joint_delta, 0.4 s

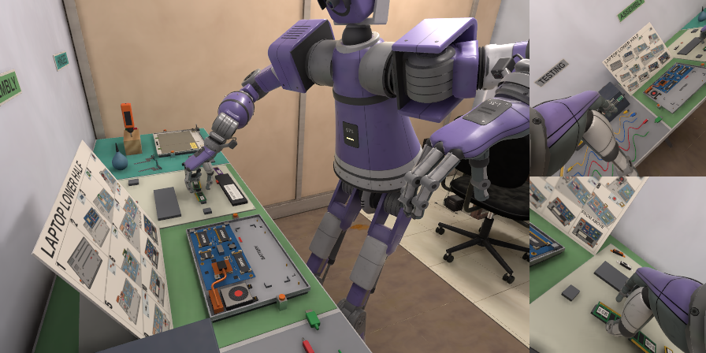R joints -10 70 -3 127 20 -55 65, 358 -347 45, 1 1 -100, 97 -23 0, 24, tips 15 20 124, 15 74 125, 6 43 74, -10 40 66. L joints 86 116 -58 127 113 -55 -14, 324 381 317, 0 0 -100, -90 44 0, 96, tips 15 12 123, 21 -106 124, 4 -106 125, -13 -107 122. Torso joints 476. Base. Camera 750 538 528, -54 -72 -43, -80 60 -1

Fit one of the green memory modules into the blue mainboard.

R505496493495495499496499t500500500i500500500m500500501r500500501 L500500500500500500500500 B500500500
